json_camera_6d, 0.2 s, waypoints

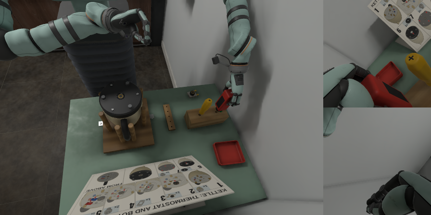R -39 -181 407, 49 85 -19, 67 -50 -55, 0, tips 12 33 105, 18 40 105, 4 41 105. L 268 -37 630, -8 50 86, -22 -85 48, 36, tips 13 -15 104, 17 -63 105, 3 -63 105. Base. Camera 693, 8 -49 -87
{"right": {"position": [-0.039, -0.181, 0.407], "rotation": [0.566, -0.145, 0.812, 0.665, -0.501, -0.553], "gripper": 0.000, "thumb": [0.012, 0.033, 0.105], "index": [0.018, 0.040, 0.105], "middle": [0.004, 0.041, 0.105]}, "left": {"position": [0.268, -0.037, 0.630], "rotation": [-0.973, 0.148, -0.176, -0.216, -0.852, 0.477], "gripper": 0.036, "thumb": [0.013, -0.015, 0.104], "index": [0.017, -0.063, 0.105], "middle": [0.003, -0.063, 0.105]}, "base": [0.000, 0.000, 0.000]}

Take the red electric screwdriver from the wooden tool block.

{"right": {"position": [-0.062, -0.153, 0.436], "rotation": [0.734, -0.318, 0.600, 0.565, -0.202, -0.800], "gripper": 0.000, "thumb": [0.013, 0.037, 0.104], "index": [0.018, 0.040, 0.104], "middle": [0.004, 0.040, 0.105]}, "left": {"position": [0.268, -0.037, 0.630], "rotation": [-0.972, 0.156, -0.176, -0.223, -0.853, 0.472], "gripper": 0.022, "thumb": [0.016, -0.047, 0.093], "index": [0.017, -0.041, 0.099], "middle": [0.004, -0.051, 0.102]}, "base": [0.001, 0.000, 0.001]}
